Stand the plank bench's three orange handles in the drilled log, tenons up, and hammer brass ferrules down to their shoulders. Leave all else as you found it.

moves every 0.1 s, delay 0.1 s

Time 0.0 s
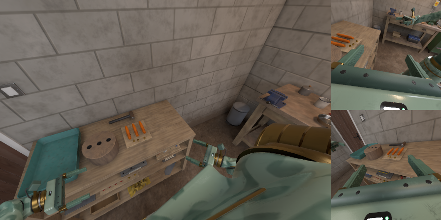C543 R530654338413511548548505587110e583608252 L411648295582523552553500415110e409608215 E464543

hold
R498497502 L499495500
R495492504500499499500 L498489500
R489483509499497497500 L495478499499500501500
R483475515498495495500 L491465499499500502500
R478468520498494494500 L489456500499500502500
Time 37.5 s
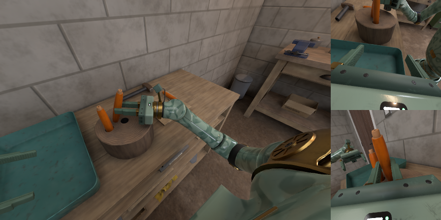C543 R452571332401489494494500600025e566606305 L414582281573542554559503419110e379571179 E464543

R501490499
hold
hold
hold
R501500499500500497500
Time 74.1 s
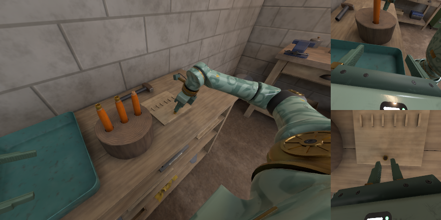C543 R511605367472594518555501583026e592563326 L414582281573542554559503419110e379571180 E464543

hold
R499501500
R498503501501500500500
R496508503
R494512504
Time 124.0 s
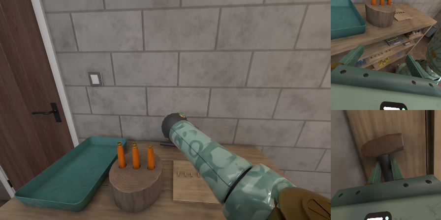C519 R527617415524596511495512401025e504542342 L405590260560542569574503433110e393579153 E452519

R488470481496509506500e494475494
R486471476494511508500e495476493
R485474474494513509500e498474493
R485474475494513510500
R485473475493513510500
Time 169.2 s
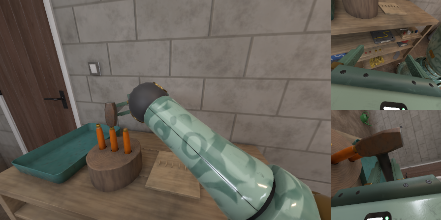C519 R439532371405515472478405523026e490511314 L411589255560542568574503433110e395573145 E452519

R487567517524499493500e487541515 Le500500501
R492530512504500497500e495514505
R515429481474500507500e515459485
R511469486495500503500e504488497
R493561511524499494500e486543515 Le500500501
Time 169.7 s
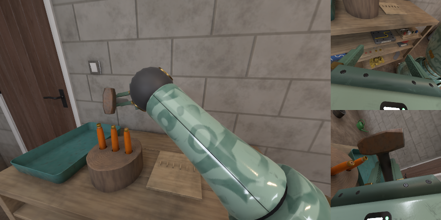C519 R439532371405517472477404519025e491510314 L412589254560542569574504433110e397573145 E452519

R499524505504500498500e494519508
R511436484474500507500e514464488
R504475492494500503500e504489496
R489562515525499494500e487541515 Le500499500
R496525508505500498500e495516508
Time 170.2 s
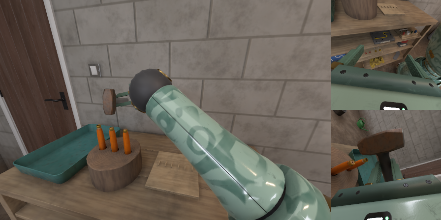C519 R435544376406524475474404505025e485519320 L410589255559542569574504433110e393573148 E452519

R514433482473500507500e514462486
R508473489495500502500e503488494
R489564514525499494500e486543515 Le500499500
R495525508505500499500e494518507
R513434483473500507500e514462487
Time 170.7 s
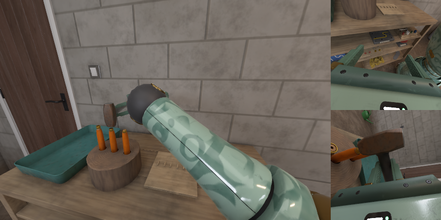C520 R438539373406519473476404517026e488518316 L411590254560542568575502433110e396572144 E452519

R508472489495500502500e504487496
R491561513525499494500e489540514
R497525507505500499500e495518507 Le499501502
R513433483473500507500e514462487
R506476491494500502500e504489496
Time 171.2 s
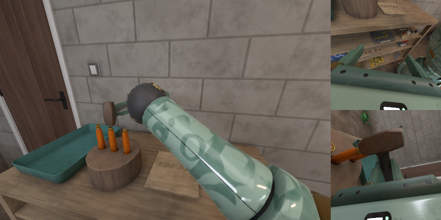C520 R439533371406516471477406523026e491511313 L411590254560542568574503433110e396572144 E452519

R489564515525499494500e488542514
R496524508504500499500e495516507
R514432482473500507500e514461486
R507472489496500502500e504487495
R491564513525499494500e487543515 Le500501501
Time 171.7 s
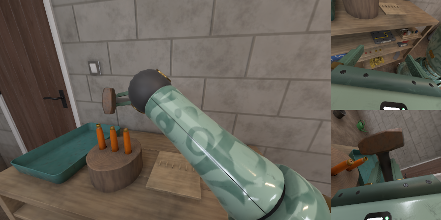C519 R439532371406518472476405519026e490511315 L411589255560542569574504433110e395572146 E452519

R497523507504500499500e495518507
R513435483473500507500e513463486
R506474490495500503500e503489496
R489563514525499494500e488542515
R496523508504500499500e496515507 Le499502502
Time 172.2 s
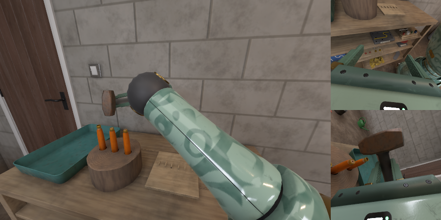C519 R435544376406525475473404505025e484520320 L410589255559542569574504433110e393573148 E452519

R514433483472500507500e514462487
R508472489495500502500e503488496
R490562513525499494500e487543514
R496524507505500499500e495516507 Le499502502
R516424480469500508500e516456484
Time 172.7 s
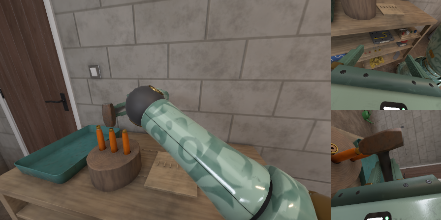C519 R436544374406523474474404510026e486519317 L411590255559542569575503433110e395572145 E452519

R524404469471500509500e519450481
R517454479
hold
hold
R496503503498500500500
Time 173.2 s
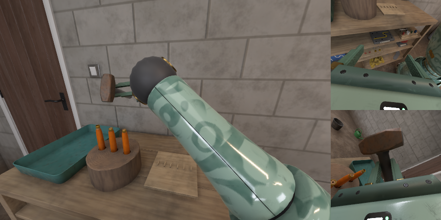C519 R442521368405510470480408534025e491506312 L411589255559542569575503433110e395572146 E452519

hold
R499492497499500502500
R472494506497500503500e491516505
R447505516499500503500e487533513
R448564531519500495500e490555526
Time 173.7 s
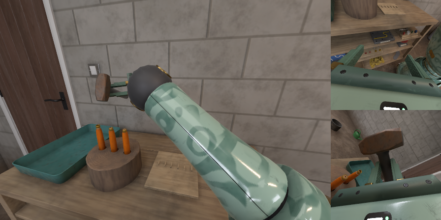C519 R430521371405508469481408534025e487514316 L410589255559542569575504433110e394572147 E452519

R467607539533500489500e497564532
R497526510506500499500e500514507
R517423474475500511500
R506473486497500502500
R489570520525500490500
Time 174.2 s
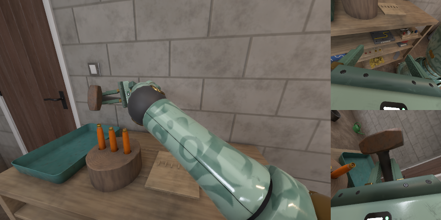C519 R424530375405514471480405522025e485521322 L410589256559542569574504433110e393573149 E452519

R495531514505500497500
R514427479476500510500
R508471485496500503500e501487495
R494562513523499491500e504535521
R500524510505500498500e501516511
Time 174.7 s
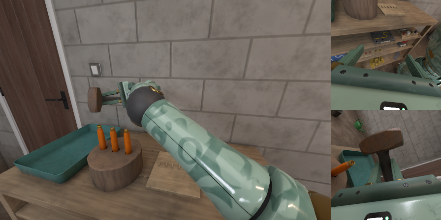C519 R422543379406523474474404509025e484527324 L410589255559542569574505433110e393573148 E452519

R510435483475500510500e501467483 Le499502502
R503474488495500503500e500489496
R493563514524499491500e502536520
R500525509505500498500e500516510
R511433483474500510500e501466483 Le500505502
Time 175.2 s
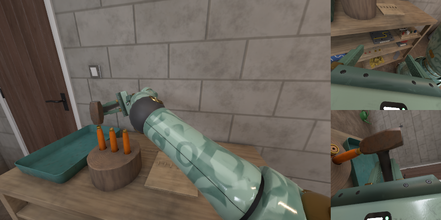C519 R423543378406521473475404514026e486526321 L411589255559542569575503433110e394572145 E452519

R504474489495500503500e501489497
R492564515524499491500
R498526510505500498500
R512432481474500510500
R506472488495500503500
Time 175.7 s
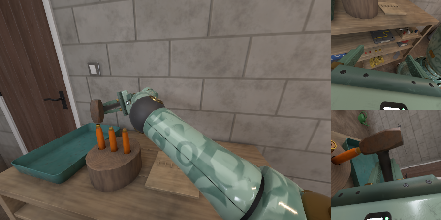C520 R426532374405513471479406526026e488520316 L411590254560542568574503433110e396573144 E452519

R493563515524499491500
R498526510505500498500e501513508
R511432481474500510500e501462482
R505473487495500502500e500488494
R493564515524499491500e502538519
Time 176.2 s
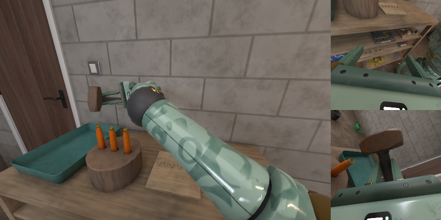C519 R424537377406520473475404516025e486520321 L411589255559542569574504433110e394573149 E452519

R499529510505500498500e500517510
R512421479471500512500e501460479 Le500502502
R518402464473500512500e502454475
R514453475490499505500
hold
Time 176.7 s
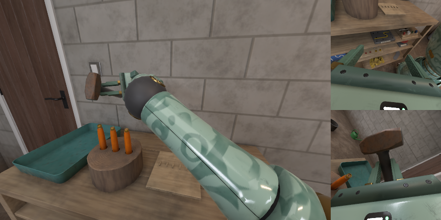C519 R428518370405505470484408536025e486514316 L411589255559542569574504433110e394573147 E452519

hold
hold
hold
R493563519521501494500
R484614537535501489500
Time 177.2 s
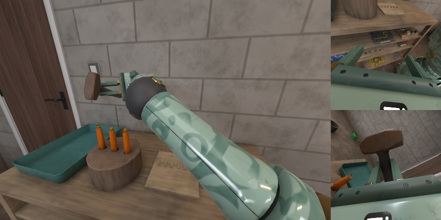C519 R425528374405512471481405525025e485520320 L410589256559542569574504433110e394574148 E452519

R496539513507501500500
R514422474475500514500
R508469484496500503500e500487495
R494568517523500489500e503536521
R497529513504500497500e501513509
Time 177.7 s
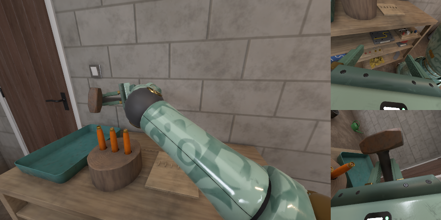C519 R423543379405519474478403511025e484528323 L410589256559542569575504433110e393574148 E452519

R508433481476499511500e500465480
R505471486495500504500e500489495
R497562513523499490500e503537520
R502525508505500498500e500517509
R508432482475500512500e500465482
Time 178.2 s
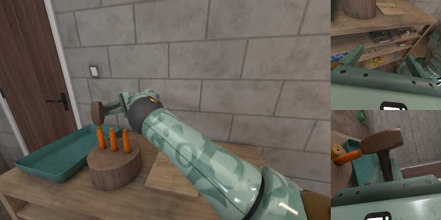C519 R424543378405517473479403514026e485526320 L411589254559542569575503433110e394573145 E452519

R502474489494500503500
R493566517524499489500
R499527511504500498500
R510431481474500512500
R504472486496500502500
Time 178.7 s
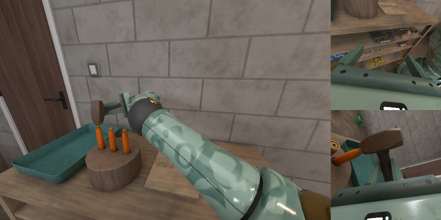C520 R426533374404508472484405528025e486521315 L411590255560542568574502433110e396573144 E452519

R494564514524499490500
R500526510505500498500e501513509
R509433482475500511500e500462481
R503473488495500503500
R493564515524499490500
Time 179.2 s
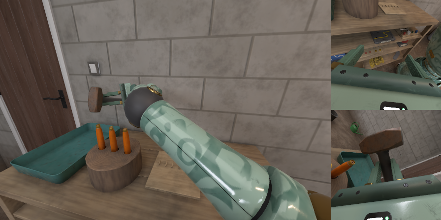C519 R426531374405510472483404523025e486521319 L411590255560541569574504433110e395573147 E452519

R500529510505500497500
R510433482475500511500
R503472488495500503500
R493565515524499490500
R499528510505500498500e501513508
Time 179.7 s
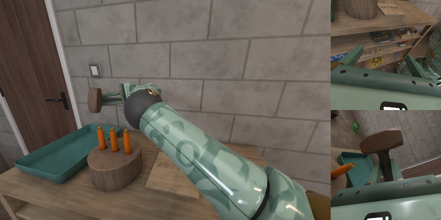C519 R423544379405519474477403510025e483529324 L410589256559542569574504433110e393574149 E452519

R510434482475500511500e500462481
R504473488495500503500
R494566515524499490500
R499528510505500498500
R509432481475500511500
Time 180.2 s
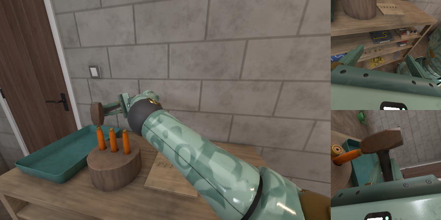C519 R424544378405516473480403516026e485527320 L410590255559542569575503433110e395573145 E452519

R503473488496500502500
R493566516524499489500
R500527510505500498500e501513509
R511422478472500513500e500458477 Le499502501
R515401463474500513500
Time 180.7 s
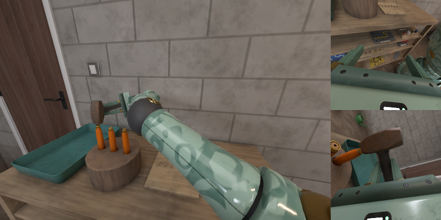C520 R427531373404506472485406530025e486520314 L411590254560542568574502433110e396573144 E452519

R512452476490499506500
hold
hold
hold
hold
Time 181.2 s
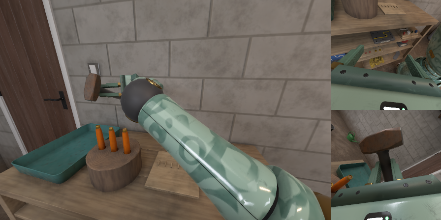C519 R428521370404500471488408537025e486516314 L411589255560542569574503433110e395573146 E452519

R492563521521500491500
R483615541535500484500
R496537515506500497500
R515423474475501513500e498460478
R507471484497500503500e500486494
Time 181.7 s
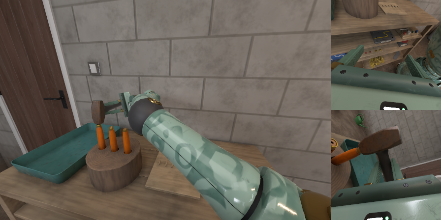C519 R427527373404505472487405528026e486521317 L411589255560542569574503433110e396573146 E452519

R493567517523499489500
R496530514503500497500
R509433481476500511500
R506471485496500504500
R496564513524499490500
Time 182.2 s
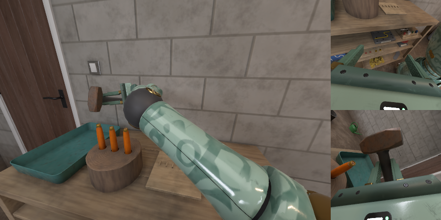C519 R427532374404510472483404523025e486522317 L412589255560542569574504433110e396573146 E452519

R502523508504500498500
R509432482475500511500e500462481
R501475489495500503500
R492567517524499490500
R499527511504500498500
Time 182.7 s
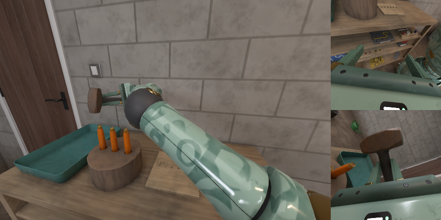C519 R423543379405519474478403510025e484528323 L410589255559542569574504433110e394574148 E452519

R511433481475500511500
R504471487496500503500
R493565515524499490500
R499528511505500497500e501514509
R510433482475500511500e500463481
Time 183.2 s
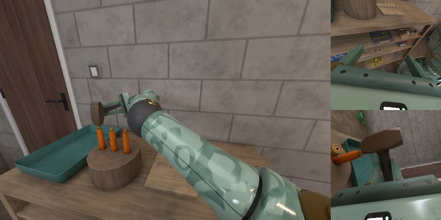C519 R424544378405516473479403515026e485527319 L411589254559542568575503433110e395573145 E452519

R504473488495500503500e501489497
R494565515523499490500e504538522
R499526510504500498500e500516509
R509435482476500511500e499465481
R503474488496500503500
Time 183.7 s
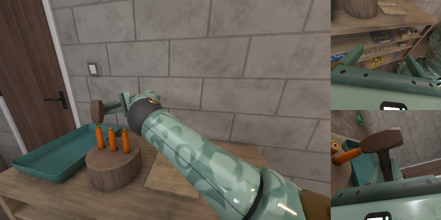C520 R427532374404508472485405527026e486521315 L411590254560542568574503433110e396573144 E452519

R494565515524499490500
R500526510504500498500
R509433482475500511500
R503472488495500503500
R493567515524499489500
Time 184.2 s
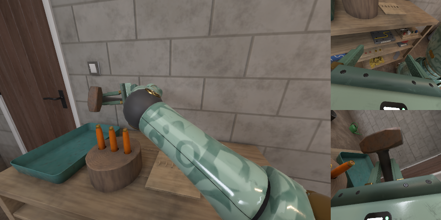C519 R426531375404510472483404523025e485522319 L411589255560541569574504433110e395573147 E452519

R499527510505500498500
R510433482476500512500e500463481
R504473488496500503500
R494564515523499490500
R499528510505500497500
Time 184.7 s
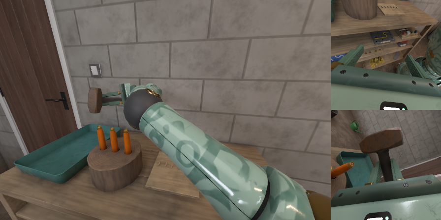C519 R423544379405519474478403510025e483529324 L410589256559542569574504433110e393574149 E452519

R509433482475500511500
R503472487496499503500
R493564515524499490500
R500526510505500498500
R511421478472500513500e499457477
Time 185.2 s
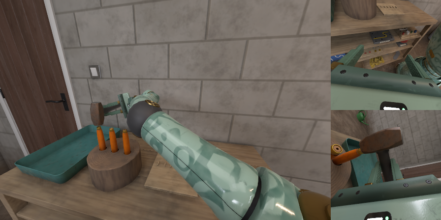C519 R424544378405516473479403515026e484529320 L411590255559542569575503433110e395573145 E452519

R515402464474500513500
R512452476489499506500
hold
R496505507
hold
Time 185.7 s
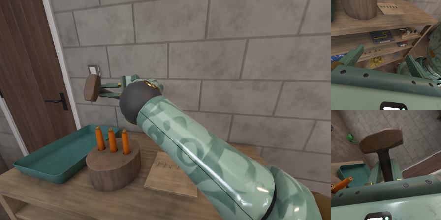C519 R428522371404500471489408538025e484517314 L410590255560542569575503433110e395574146 E452519

hold
R504493496
R500509504503500500500
R489569526521500491500
R484608540533500485500
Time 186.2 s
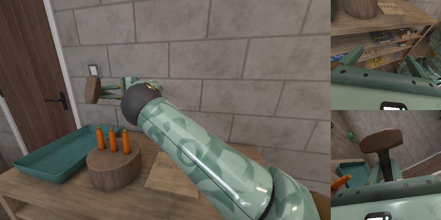C519 R425532375405509472484404524025e484523319 L410590256559542569574504433110e394574148 E452519

R498527512505500497500
R515421474474501512500
R505473486497500502500
R490567520523499489500
R496529514503500497500
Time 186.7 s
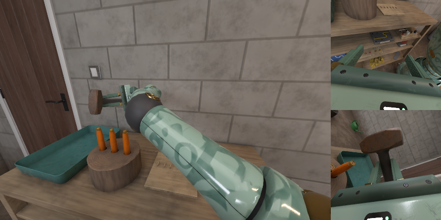C519 R423546380405519474477403510025e484532325 L410590256559542569575504433110e394574148 E452519

R513426478476500512500e496462478
R506469483496500504500e499484493
R494564514523499490500
R500524511504500497500
R510433482475500510500
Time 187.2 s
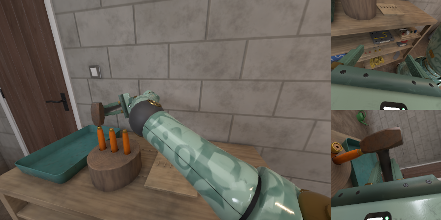C519 R425545379405517473479403515026e485529321 L411590255559542568575503433110e395573145 E452519

R503471487495500504500
R493563515523499491500
R500526510504500498500
R510431481475500511500
R503471487496500503500
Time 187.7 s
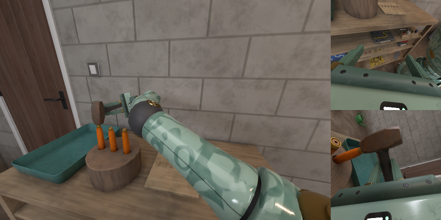C520 R427533375404508472484405527026e486523316 L411590254560542568574503433110e396573144 E452519

R493564516523499490500
R500526511504500498500e502512508
R511430480474500512500e498462480
R503472486496499503500e500488494
R493562515524499491500e505537522
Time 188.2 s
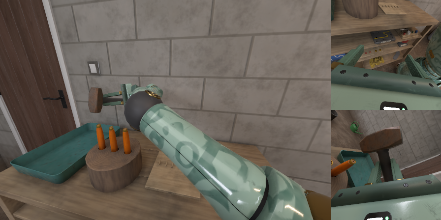C519 R425538377405515473480403516025e484523321 L411589256559542569574504433110e394573149 E452519

R500525511504500498500e501514508
R510433482475500511500e498465479
R503471487495500504500e500487494
R493565515523499490500
R500527510504500498500
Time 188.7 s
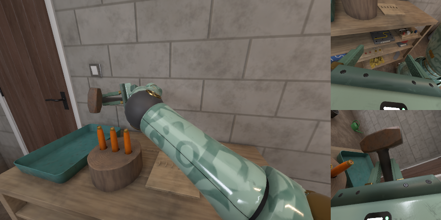C519 R424544380405519474478403510025e484530324 L410589255559542569574504433110e393574148 E452519

R510432481475500511500
R503473488496500503500
R493565516524499490500
R499527511505500498500
R510432481475500511500
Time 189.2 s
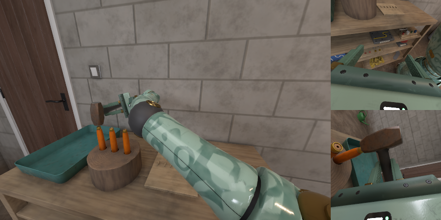C519 R425544379405516473479403516026e485529320 L411589254559542568575503433110e395573145 E452519

R504472487495500503500
R493565516524499490500
R499527511505500498500e502513509
R510432481475500512500e498463479
R503472486496500502500e498488493
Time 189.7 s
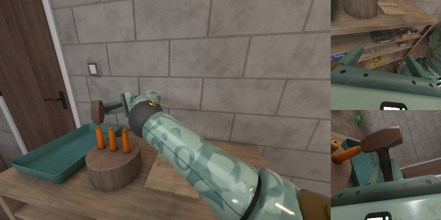C520 R427532375404507472485405528025e486523316 L411590254560542568574503433110e396573144 E452519

R493565515524499489500e506536522
R500527510504500498500
R512422478472500513500
R515402463474499513500
R511452476490499506500
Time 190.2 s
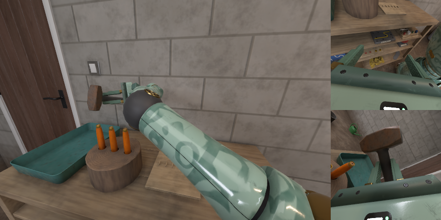C519 R429521371404501471488407536025e486518314 L411589255560542569574503433110e396573146 E452519

hold
hold
hold
hold
hold
